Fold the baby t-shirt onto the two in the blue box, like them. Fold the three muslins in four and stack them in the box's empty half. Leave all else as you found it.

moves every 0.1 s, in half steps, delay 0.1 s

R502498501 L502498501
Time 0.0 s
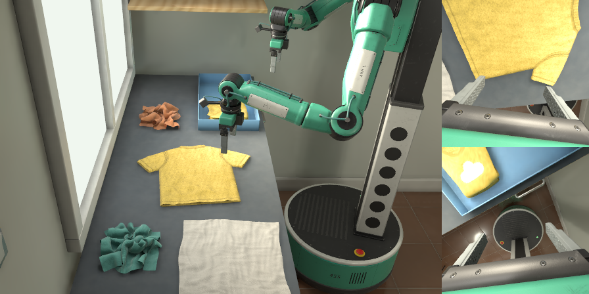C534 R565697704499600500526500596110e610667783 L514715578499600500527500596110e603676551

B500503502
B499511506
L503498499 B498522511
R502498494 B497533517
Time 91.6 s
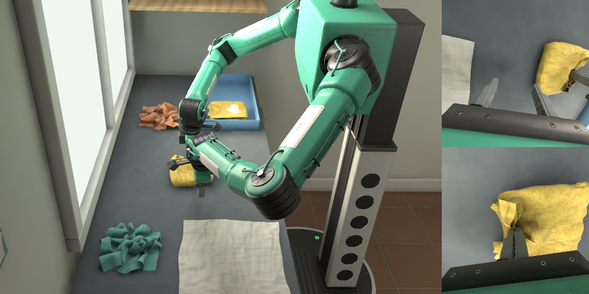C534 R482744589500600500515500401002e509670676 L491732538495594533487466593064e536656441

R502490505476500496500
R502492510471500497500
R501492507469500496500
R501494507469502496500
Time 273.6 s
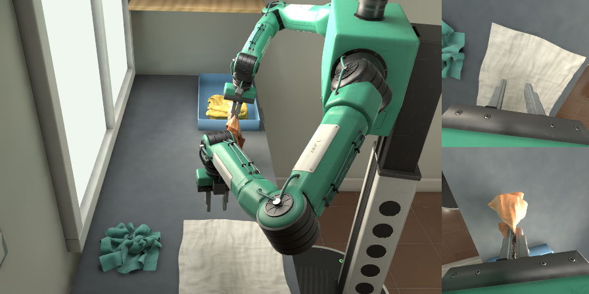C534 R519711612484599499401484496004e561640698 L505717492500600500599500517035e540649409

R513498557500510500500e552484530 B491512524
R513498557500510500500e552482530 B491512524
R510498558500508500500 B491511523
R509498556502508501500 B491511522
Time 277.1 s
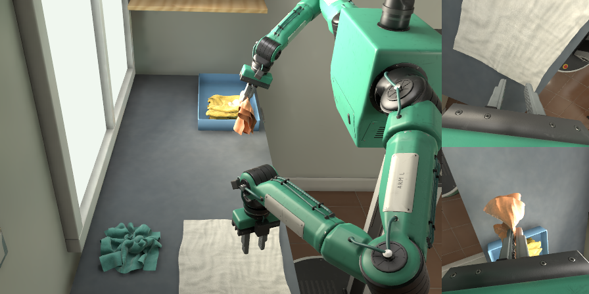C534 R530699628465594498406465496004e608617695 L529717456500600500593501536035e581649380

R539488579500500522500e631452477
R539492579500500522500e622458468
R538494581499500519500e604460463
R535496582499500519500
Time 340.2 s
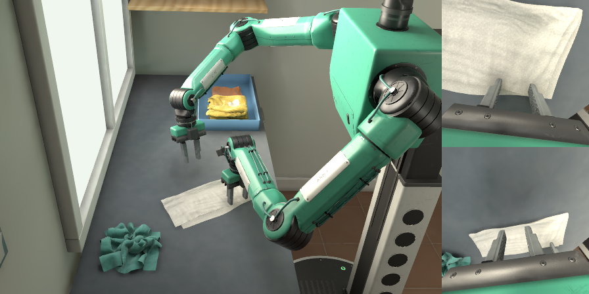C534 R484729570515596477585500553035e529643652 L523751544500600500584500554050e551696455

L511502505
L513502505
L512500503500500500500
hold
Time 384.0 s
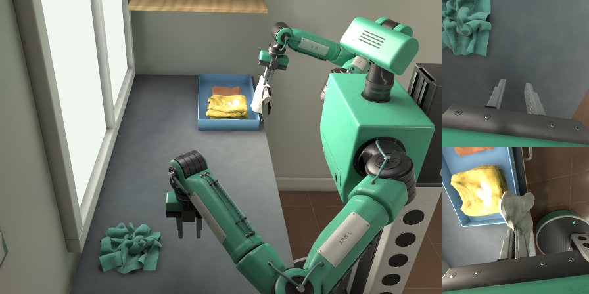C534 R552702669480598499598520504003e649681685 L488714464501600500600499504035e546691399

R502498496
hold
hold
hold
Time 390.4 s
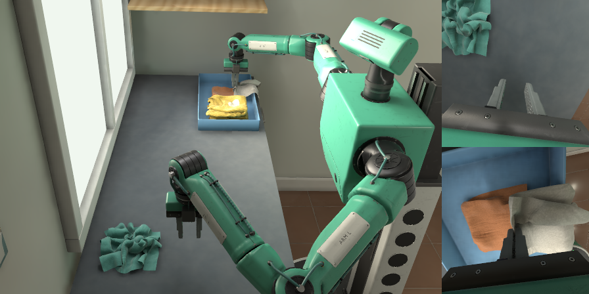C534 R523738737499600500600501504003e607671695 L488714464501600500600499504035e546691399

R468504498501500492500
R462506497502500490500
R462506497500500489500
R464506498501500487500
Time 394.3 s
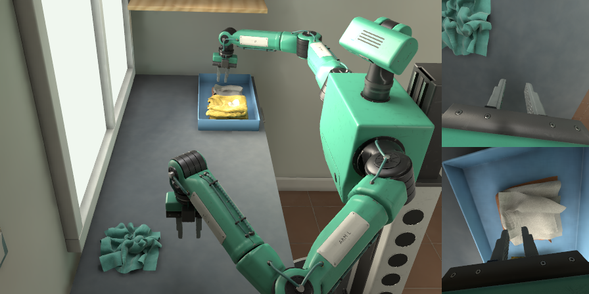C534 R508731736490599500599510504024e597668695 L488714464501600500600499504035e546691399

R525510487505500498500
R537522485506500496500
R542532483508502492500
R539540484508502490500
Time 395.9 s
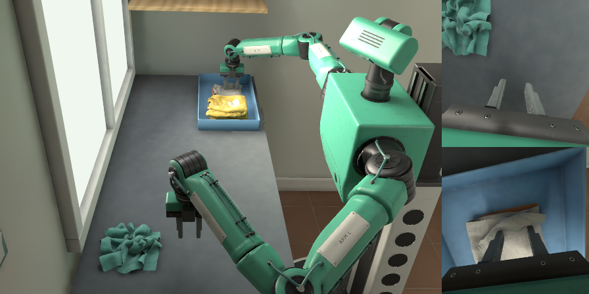C534 R519746747500599513600500504044e599669695 L488714464501600500600499504035e546691399

R499498539
R502496536504500500500
R500492530506500500500
R502484522
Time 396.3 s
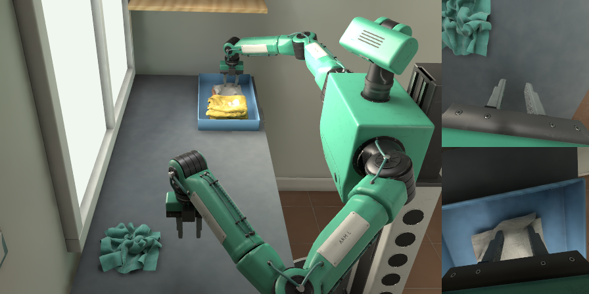C534 R519746755500599516600500504044e594669694 L488714464501600500600499504035e546691399

R502472510
R501458492497500501500
R502448475491500501500
R504448454487500499500
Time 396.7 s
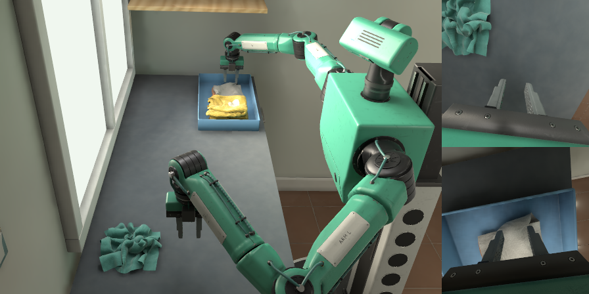C534 R519740756499599515600500504044e594668694 L488714464501600500600499504035e546691399

R505456437483500499500
R504470424481500499500
R504482424483500499500
R503492451489500500500
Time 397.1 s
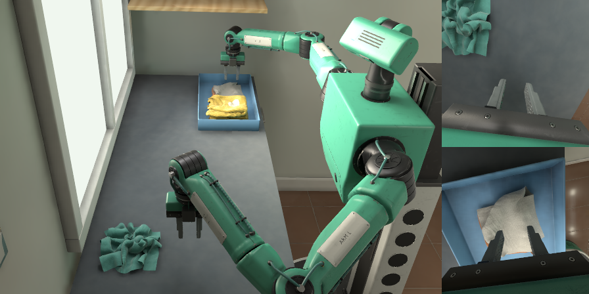C534 R519732742500600503600500504044e600669695 L488714464501600500600499504035e546691399

hold
R502498496
hold
R503498497500500500468
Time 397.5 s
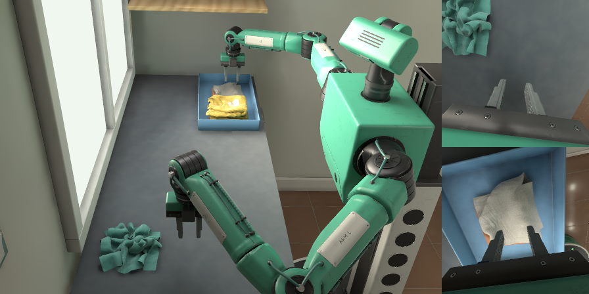C534 R519732739500600500600500504044e602669695 L488714464501600500600499504035e546691399

R509506489
R515516480
R520526474
R521534470
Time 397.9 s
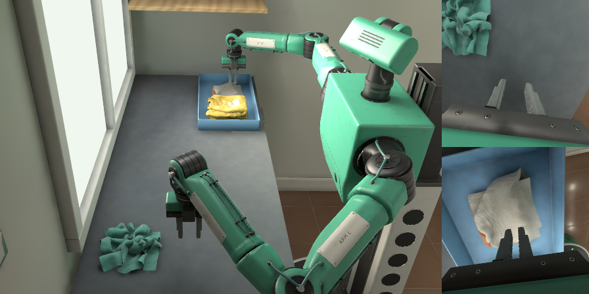C534 R521734736500600500600500504012e605669695 L488714464501600500600499504035e546691399

R518540473
R514544478
R509538484
R508526492
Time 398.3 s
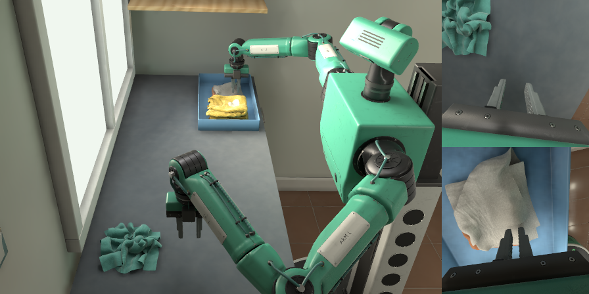C534 R524744731500600500600500504012e609670695 L488714464501600500600499504035e546691399

R504512495
hold
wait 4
R501498498
R501500498
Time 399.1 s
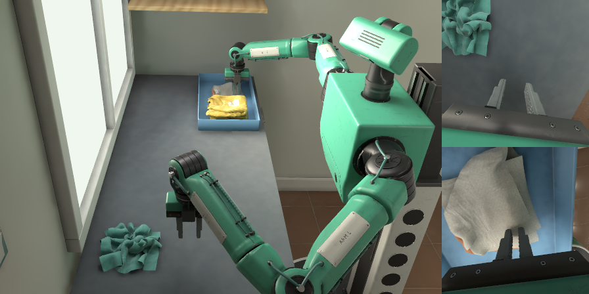C534 R525747730500600500600500504012e609670695 L488714464501600500600499504035e546691399

hold
R503500499
hold
R503500499
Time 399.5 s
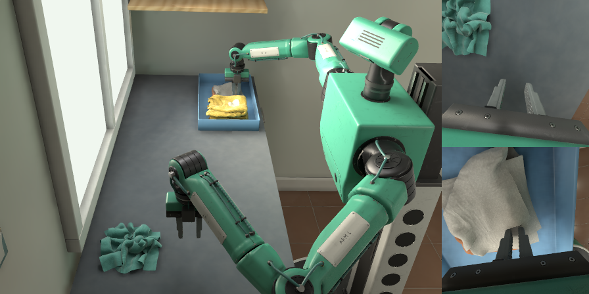C534 R525747730500600500600500504012e609670695 L488714464501600500600499504035e546691399

R502500494
R500500489
R500500485
R500500485
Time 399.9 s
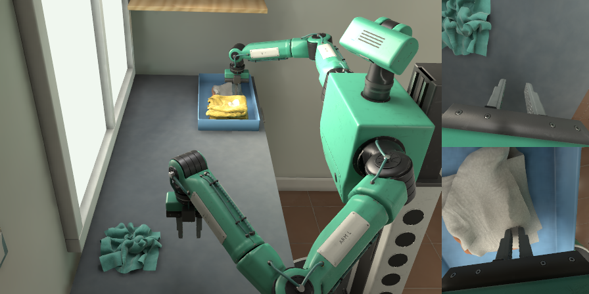C534 R525748729500600500600500504012e609670695 L488714464501600500600499504035e546691399

R502498486
R502498486
R502500486
R500500485
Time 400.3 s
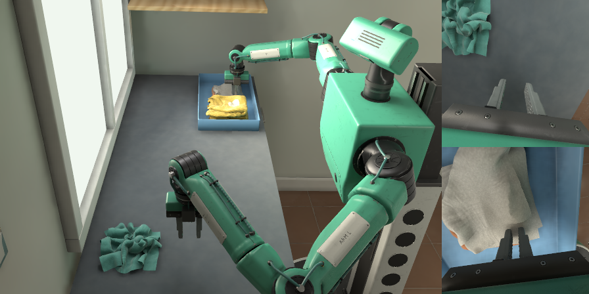C534 R525748726500600500600500504012e610670695 L488714464501600500600499504035e546691399

R501498487
R501498492
hold
hold
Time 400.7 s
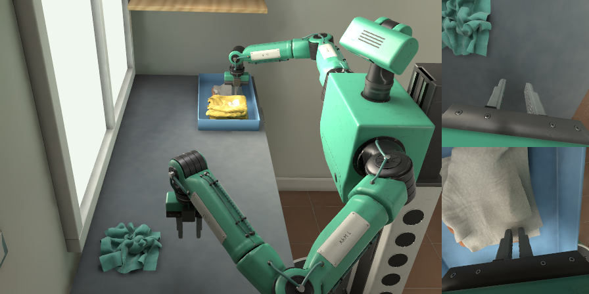C534 R525749724500600500600500504012e611670695 L488714464501600500600499504035e546691399

hold
R501486498
R500474500
R500466506
R498464510
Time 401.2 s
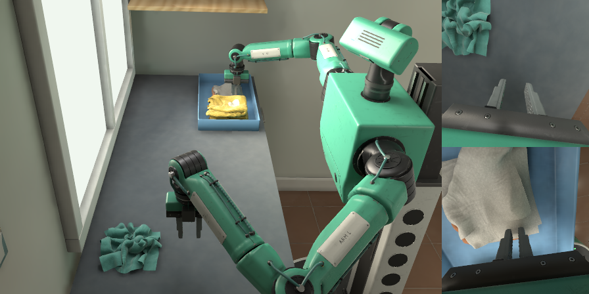C534 R524746724500600500600500504012e611670695 L488714464501600500600499504035e546691399

R497466518
R496472526
R496482524502498501500
R499488519
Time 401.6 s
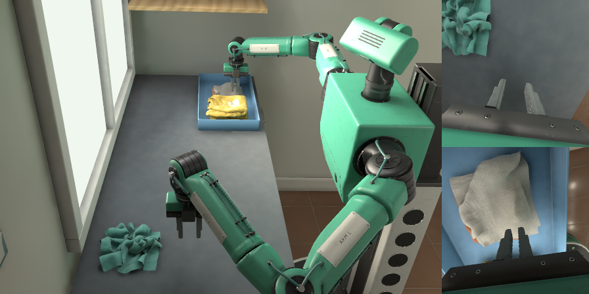C534 R523739729500600500600500504012e610670695 L488714464501600500600499504035e546691399

R501492509500500500500
hold
hold
hold
R496502505502500501538
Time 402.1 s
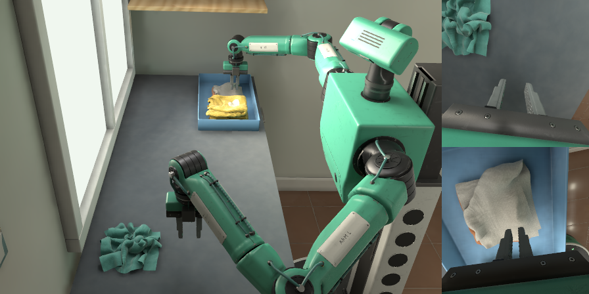C534 R523739731500600500600500504012e608669695 L488714464501600500600499504035e546691399

R490506509
R485512511
R483516510
R484520508
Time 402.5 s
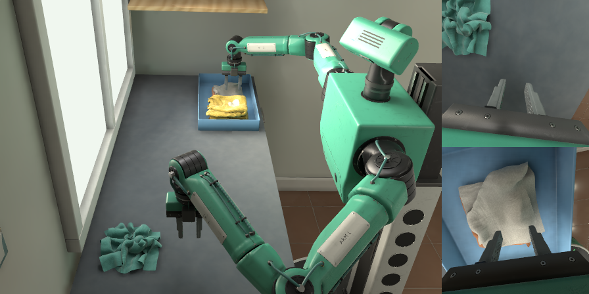C534 R521741733500600500600500504050e605669695 L488714464501600500600499504035e546691399

R485522505
R491520501
R496514498
R500506500
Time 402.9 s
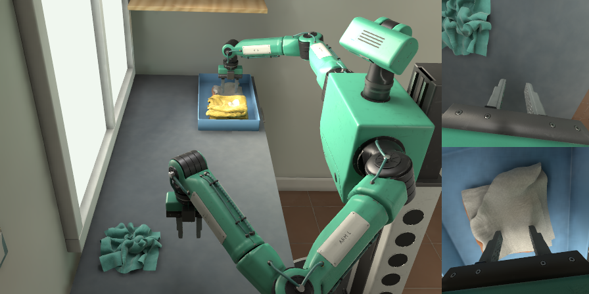C534 R517746734500600500600500504050e600669695 L488714464501600500600499504035e546691399

hold
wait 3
R501498498
R501500498
hold
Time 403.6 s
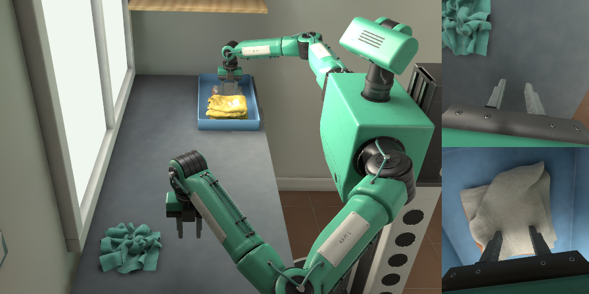C534 R517747734500600500600500504050e599669695 L488714464501600500600499504035e546691399

R503500499
R503500499
hold
R502500496
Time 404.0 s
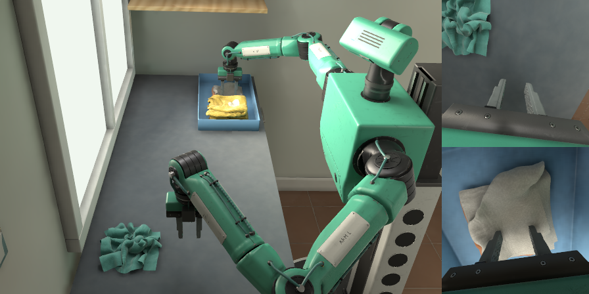C534 R517748734500600500600500504050e599669695 L488714464501600500600499504035e546691399

R501500492
R501500487
R502500486
R502500486
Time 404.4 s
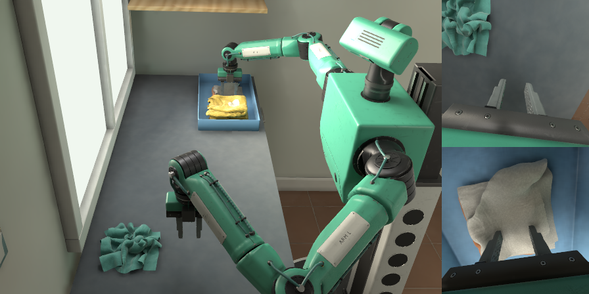C534 R517748733500600500600500505050e599669695 L488714464501600500600499504035e546691399

R502498486
R502500486
R502500486
R502500486
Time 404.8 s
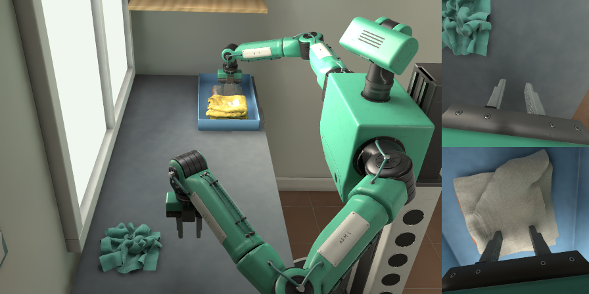C534 R517749730500600501600500505050e600669695 L488714464501600500600499504035e546691399

R502500486
R501500487
R500500489
hold
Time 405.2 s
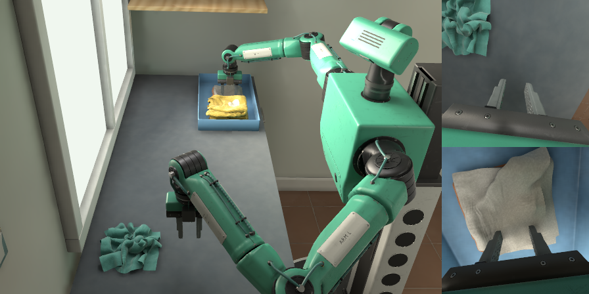C534 R517749728500600501600500505050e601669695 L488714464501600500600499504035e546691399

hold
hold
R501484498
R499470497499502502500
R499458497498502504500
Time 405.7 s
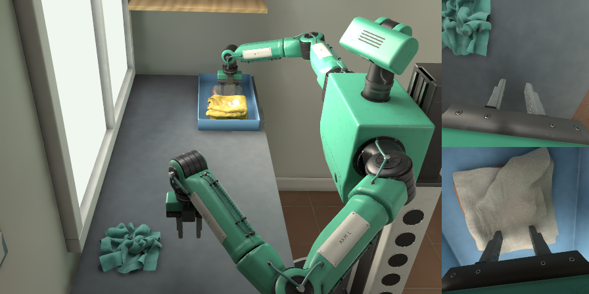C534 R517748727500600500600500505050e602669695 L488714464501600500600499504035e546691399

R499450497500500506500
R495446502501500509500
R491450507500500511500
R489460506498500510500
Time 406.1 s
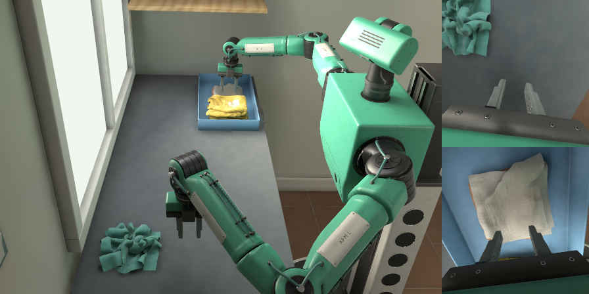C534 R516738728496600500600504504050e605669695 L488714464501600500600499504035e546691399

R493470506499500508500
R497484503
R500494500501500503500
hold
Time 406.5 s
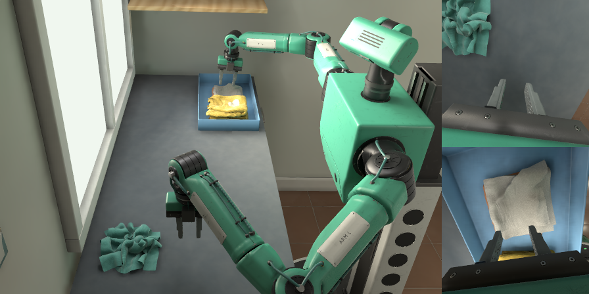C534 R514732729490599499599510504050e606669695 L488714464501600500600499504035e546691399

hold
R500488485499500508485
R498478469499500517500
R497466451500500522500
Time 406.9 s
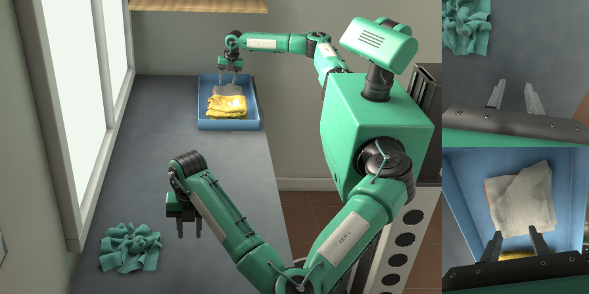C534 R513732728487599499599513504044e608669695 L488714464501600500600499504035e546691399

R497460434500500522500
R497458423498500514500e536510496
R500460422e520510498
R499466419500498496500e500502500
